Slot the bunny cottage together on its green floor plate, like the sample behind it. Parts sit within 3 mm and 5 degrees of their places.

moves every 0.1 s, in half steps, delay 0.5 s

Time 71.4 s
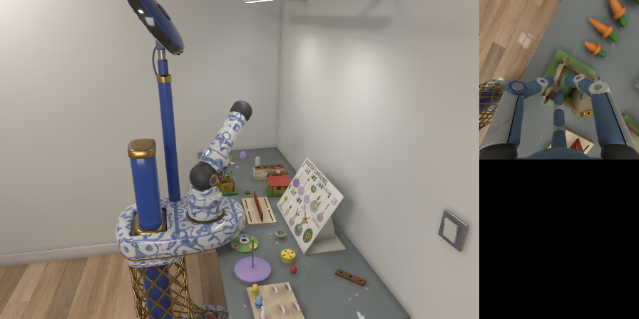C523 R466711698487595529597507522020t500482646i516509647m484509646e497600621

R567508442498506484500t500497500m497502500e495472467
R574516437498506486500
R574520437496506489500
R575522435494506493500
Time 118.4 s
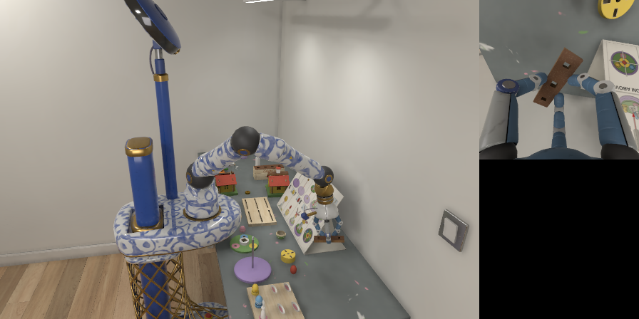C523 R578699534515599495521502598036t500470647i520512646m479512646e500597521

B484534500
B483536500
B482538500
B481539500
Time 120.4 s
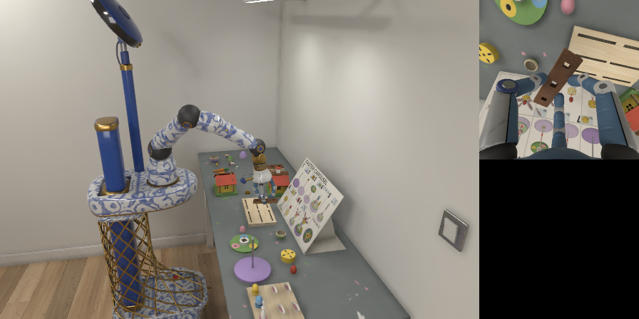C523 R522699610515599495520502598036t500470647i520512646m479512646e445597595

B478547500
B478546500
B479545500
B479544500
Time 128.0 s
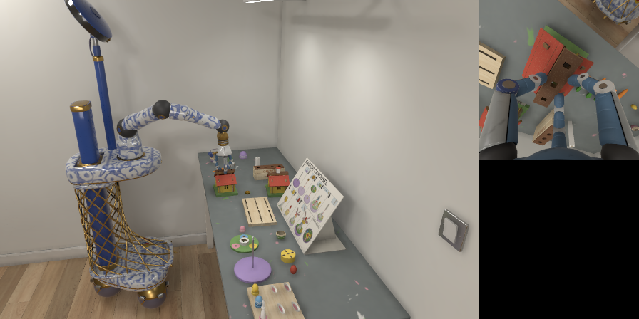C523 R473705703501600498479502598036t500470647i520512646m479512646e399613683

R500504500
hold
hold
Rt500503499i500498500m500498500
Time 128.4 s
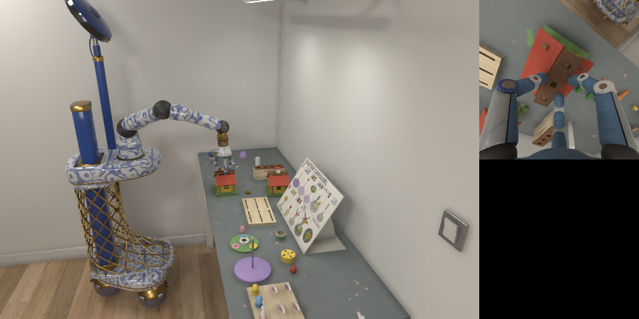C523 R473706703501600498479502598036t500470647i520512646m479512646e400613683

Rt500501500i499500500m501500500
Rt500499500i501500500m499500500
Rt500498500i502501500m498501500
Rt500497500i503501500m497501500
Rt500497500i503501500m497501500
R500500500t500492500i510505500m490505500
Rt500495499
Rt500498499
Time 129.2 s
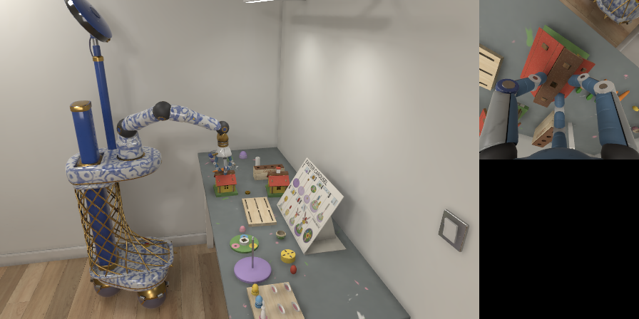C523 R473707703501600498479502598037t500469647i520513646m479513646e400614682

Rt500501500i504502501m496502500
hold
hold
R500490500
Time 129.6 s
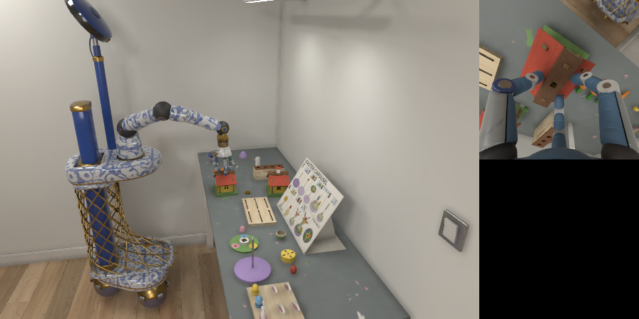C523 R473707703501600498479502598050t500463647i527516646m473516646e400614682

R499480502498500499500
R501472513499498493500
R500472530499496487500t500503500i497498500m502499500
R501484553499492478500i497498499
R502498573498490471500t500505499i494496498m506497499
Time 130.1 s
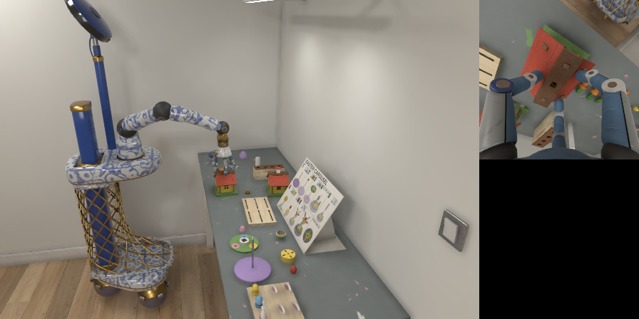C523 R473707703501600498479502598059t500463647i532519647m468519646e400615682

R503508591500488470500t500502500i498499500m503499500e495468526
R503516602503486473500t500503499i496498499m504498499e505478533
R505520607504486480500t500499501i501501501m499500501e519490541
R505520607504486486500t500500501m499500500e527500547
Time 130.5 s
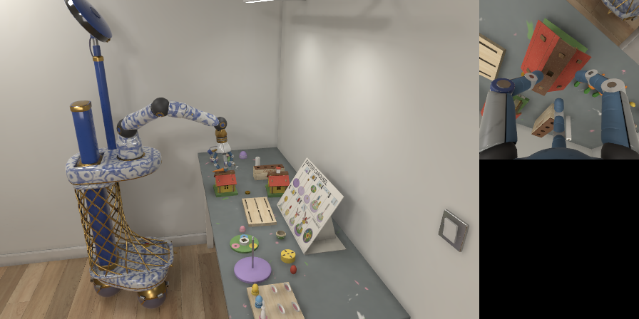C523 R474701707509600497477505597057t500464647i531518647m468518646e397610683

R506522610504486491500i502501501e534510548
R507522608504486495500i501500500
R508522606504486502500t500500499
R508524606502486505500
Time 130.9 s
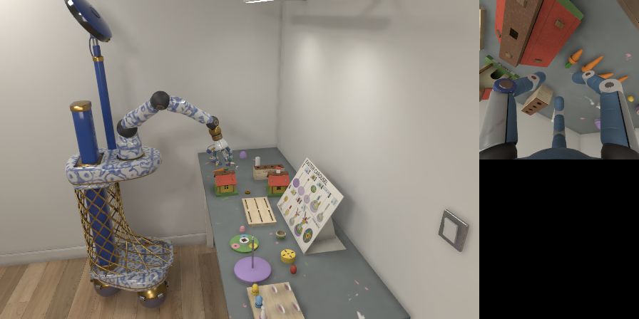C523 R475704727529596500470510595048t500468646i527516646m472516646e396603689

R509522609500486511500
R510522610496486514500
R510522605494486519500e545570577
R509524598489488524500e540580588
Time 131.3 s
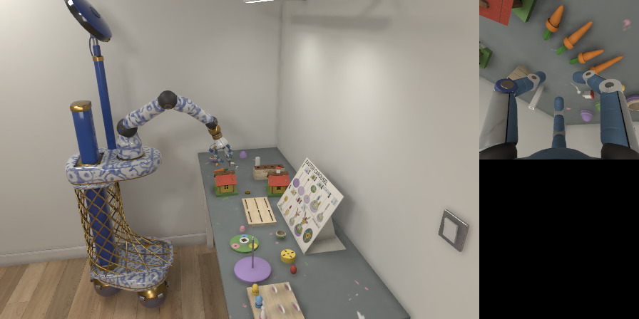C523 R476709750534594505461509591050t500467647i529517647m471516646e403605700

R507530578490492522500
R503536556492494518500
R503532528
R500524509
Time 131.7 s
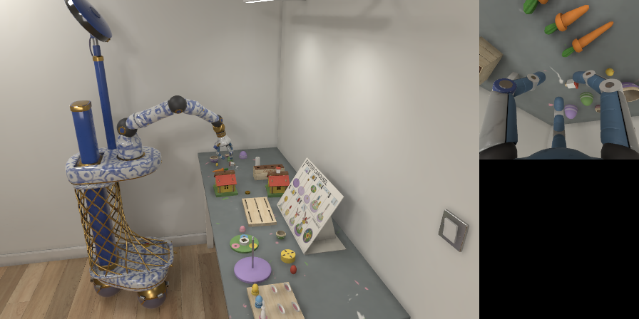C523 R478714774524597507451507587050t500467646i529517646m471517646e413614713

R499512502500500500500
R500504500
hold
hold
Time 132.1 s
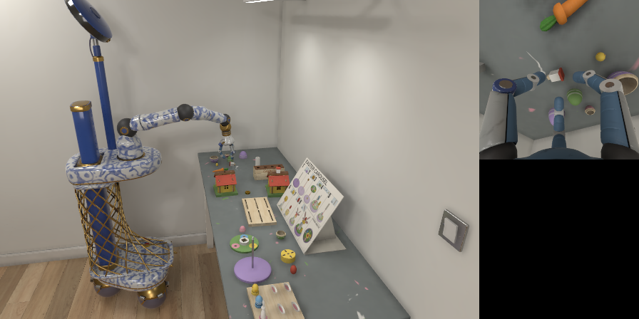C523 R478720789508600501445504583050t500467646i529517646m471517646e419630731

hold
hold
hold
R502506501500506500500
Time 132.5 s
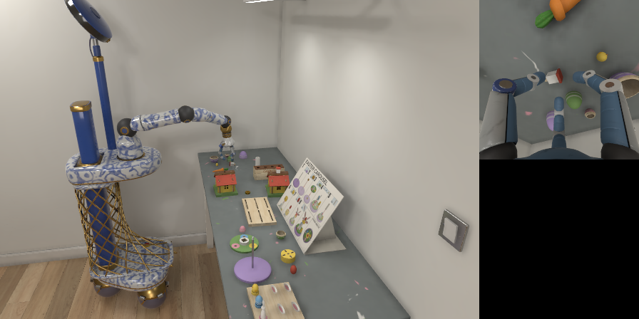C523 R478723789508600501445504583050t500467646i529517646m471517646e420633733

R501514503500514500500
R502524505500520500500
R502530505500522500500
R503532503500516500500
R501530503498508499500
R500524500
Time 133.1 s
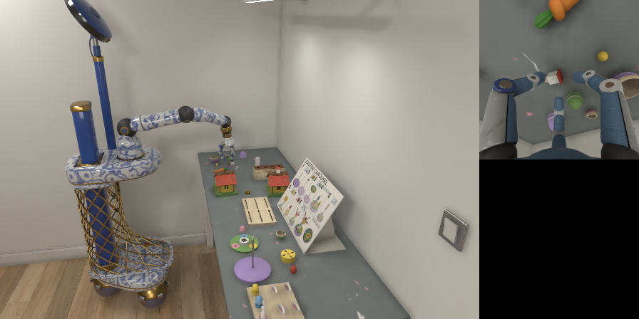C523 R479724789508600500447504585050t500467646i529517646m471517646e420633734

R500516500
R500508500
hold
hold
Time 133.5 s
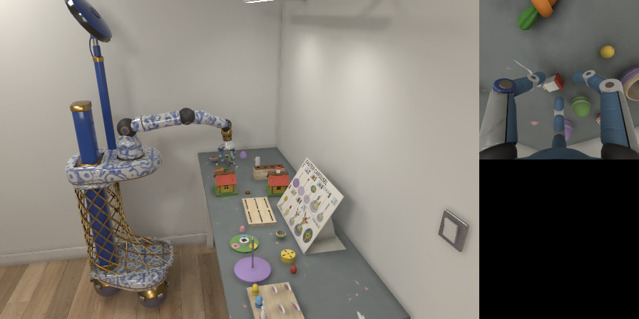C523 R479730790508600499459504591050t500467646i529517646m471517646e420637737

Rt500502500i498499500m502499500
Rt500504500i496498500m504498500
hold
Rt500504500i496498500m503498500
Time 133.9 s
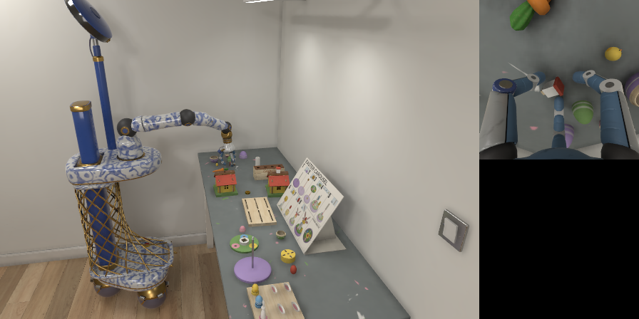C523 R479733790508600499459505591050t500467646i529517646m471517646e420639738

Rt500504500i496498500m503498500
Rt500504500i496498500m503498500
Rt500504500i496498500m503498500
Rt500504500i496498500m503498500
Rt500504500i496498500m503498500
Rt500504500i496497500m503498500
